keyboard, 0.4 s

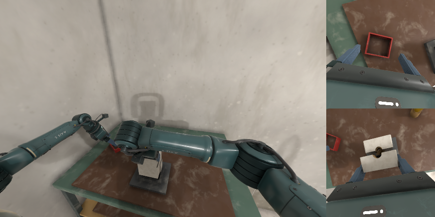R -64 364 327, 11 88 46, 97 -1 -22, 80. L -316 447 531, 37 86 35, 69 -1 -72, 110. Base. Camera 539, 0 41 91, 100 0 0

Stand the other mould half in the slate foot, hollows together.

R> x10 L> f12 w5 k1 j1
